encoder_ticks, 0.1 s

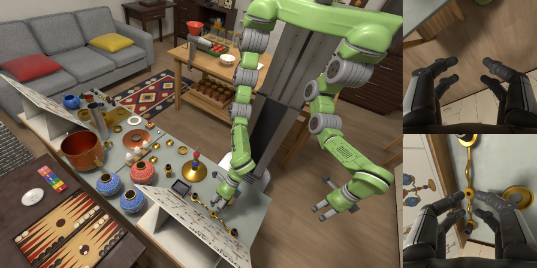R joints -29 24 8 66 139 98 6, 603 31 74, 34 -4 -94, -93 11 -34, 15, tips 18 -16 147, 18 16 147, -18 16 146, -18 -16 147. L joints 30 -28 86 50 127 138 66, 413 390 183, 0 0 -100, -86 52 0, 42, tips 18 29 146, 18 -29 147, -18 -29 147, -18 29 147. Torso joints 736. Base. Camera 971 106 883, -60 -34 -72, -58 81 10
1722,2324,2138,2795,3625,3159,2113,15,18,-16,147,18,16,147,-18,16,146,-18,-16,147,2392,1725,3028,2622,3498,3623,2797,42,18,29,146,18,-29,147,-18,-29,147,-18,29,147,736,0,0,2048

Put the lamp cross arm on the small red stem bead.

1725,2340,2121,2771,3640,3125,2129,16,18,-16,147,18,16,147,-18,16,146,-18,-16,147,2392,1726,3027,2621,3498,3623,2797,42,18,29,146,18,-29,147,-18,-29,147,-18,29,147,735,0,0,2048
